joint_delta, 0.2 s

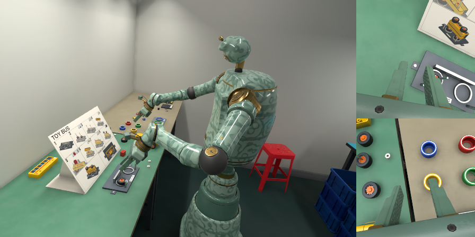R joints 53 43 -61 87 53 -70 -112, 610 -297 120, 60 -5 -80, -7 -100 1, 40. L joints 47 59 -58 112 56 -81 -94, 525 325 163, 60 9 -80, 16 -99 1, 26. Torso joints 395. Base. Camera 309 1096 720, 1 -93 -37, -99 -5 12

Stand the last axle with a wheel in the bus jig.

R500500500501500499501500 L500501500501500500500500 B522501541
